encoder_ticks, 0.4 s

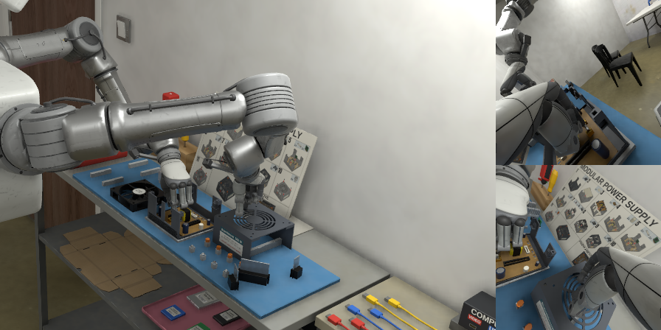R joints 95 58 -114 96 -108 23 -135, 645 -173 109, 0 0 -100, 87 49 0, 9, tips 17 33 123, 18 69 123, 7 47 80, -11 43 71. L joints 90 37 -131 91 27 34 40, 557 -2 48, -8 -28 -96, 26 92 -29, 0, tips 23 -48 87, 19 -51 134, 6 -47 80, -11 -44 72. Torso joints 785. Base. Camera -435 -1270 922, 64 65 -41, 74 -67 9
3126,2709,749,3140,824,2304,506,9,17,33,123,18,69,123,7,47,80,-11,43,71,3068,2467,562,3078,2360,2439,2502,0,23,-48,87,19,-51,134,6,-47,80,-11,-44,72,785,0,0,2048

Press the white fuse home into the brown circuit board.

3127,2710,749,3143,821,2305,509,9,17,33,122,18,68,124,7,47,81,-11,43,71,3070,2443,575,3073,2367,2421,2513,0,23,-49,87,18,-52,135,7,-47,81,-11,-44,72,786,0,0,2048
